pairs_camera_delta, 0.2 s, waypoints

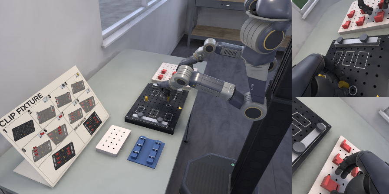R 234 -126 1304, 0 81 59, -94 -21 28, 31, tips 15 24 124, 24 70 125, 6 70 125, -10 40 66, -21 39 59. L 119 4 1104, -3 78 62, 42 57 -71, 7, tips 15 -36 124, 24 -59 125, 6 -57 125, -10 -43 56, -22 -42 50. Base. Camera 709, 1 -81 -59

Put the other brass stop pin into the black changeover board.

R: position x=+0 y=+0 z=+0 rotation rx=+0.0 ry=+0.7 rz=+0.3 grip=-1 thumb thumb_x=+0 thumb_y=+0 thumb_z=+0 index index_x=+0 index_y=+0 index_z=+0 middle middle_x=+0 middle_y=+0 middle_z=+0 ring ring_x=+0 ring_y=+1 ring_z=+0 little little_x=-1 little_y=+0 little_z=+0 | L: position x=+0 y=+10 z=+7 rotation rx=+0.1 ry=+0.0 rz=+0.1 grip=-7 thumb thumb_x=+1 thumb_y=-10 thumb_z=-3 index index_x=-1 index_y=+7 index_z=-2 middle middle_x=+0 middle_y=+4 middle_z=-2 ring ring_x=+0 ring_y=+0 ring_z=+0 little little_x=+1 little_y=+0 little_z=+0 | base forward=+0 left=+0 turn_left=+0.0
